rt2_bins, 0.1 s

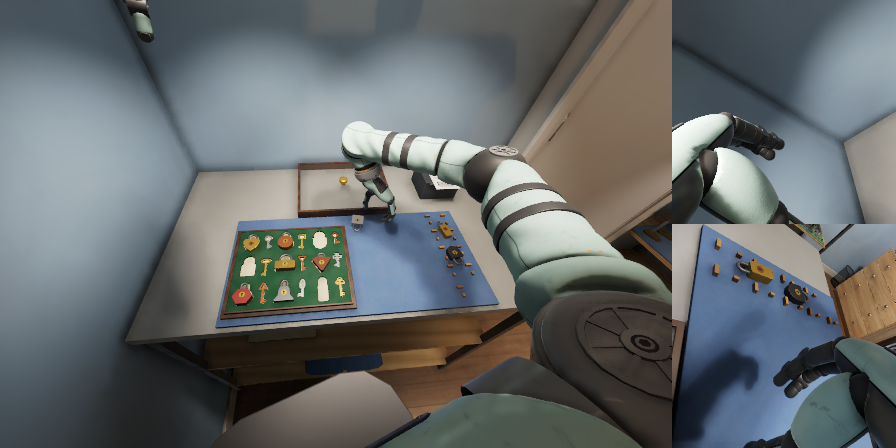R 500 -325 77, 7 10 -99, -84 -53 -11, 49, tips 13 8 104, 20 70 106, 5 70 106. L 481 28 515, 13 15 -98, -98 -11 -15, 81, tips 13 10 103, 18 -89 104, 3 -90 105. Base. Head -22 45. Camera 111 -32 564, 60 -27 -76, -38 -93 3

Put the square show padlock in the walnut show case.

0 134 135 135 122 132 152 100 128 128 128 128 128 128 128 128 128 128 128 128 128 128 128 0 128 128 128 128 128 128 128 128 128 128 128 128 128 128
